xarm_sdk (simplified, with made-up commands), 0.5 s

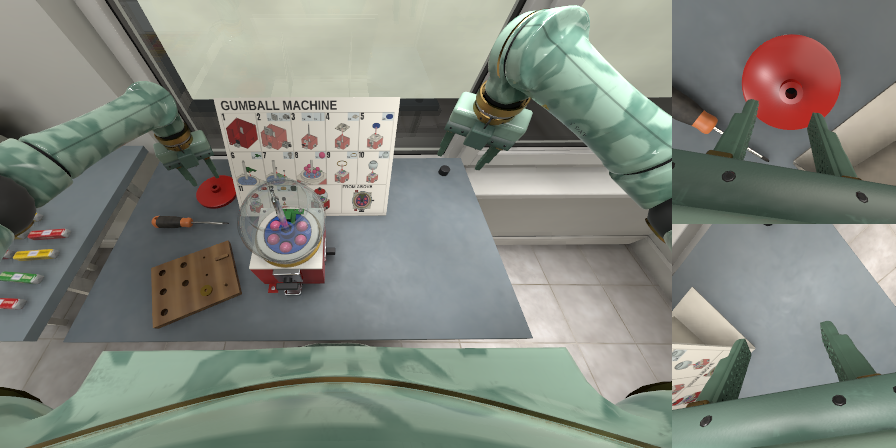R 517 -267 221, 18 -10 -98, -51 -86 -1, 69. L 590 366 81, 0 2 -100, 50 -87 -2, 50. Base. Head 0 60. Camera 158 0 557, 50 0 -86, -1 -100 0
right.set_servo_cartesian([517.2, -266.9, 220.9, -179.5, -11.7, -30.6])
right.set_gripper_position(537)
left.set_servo_cartesian([590.1, 365.7, 80.9, -178.9, -0.5, 29.7])
left.set_gripper_position(384)
base.move(0.0, 0.0, 0.0)
head.move(-0.4, 59.7)

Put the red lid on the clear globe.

right.set_servo_cartesian([517.0, -266.9, 220.9, -179.4, -11.7, -30.6])
left.set_servo_cartesian([598.9, 364.1, 62.1, -179.0, -0.2, 29.7])
base.move(0.1, 0.0, 0.0)
